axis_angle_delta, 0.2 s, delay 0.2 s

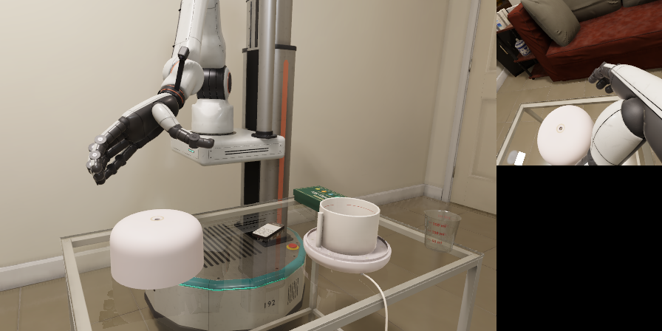R 402 470 178, -2 77 -64, 97 -14 -19, 136, tips 21 -46 153, 30 179 153, 5 180 154, -18 180 149, -42 173 124. Camera 599 1145 327, -51 -83 -22, -86 51 2

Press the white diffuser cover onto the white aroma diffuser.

position: 2.5 2.5 -5.2; rotation: -0.39 -0.86 -0.32 9.0; thumb: 0.0 -0.1 0.0; little: -0.1 0.3 -0.4
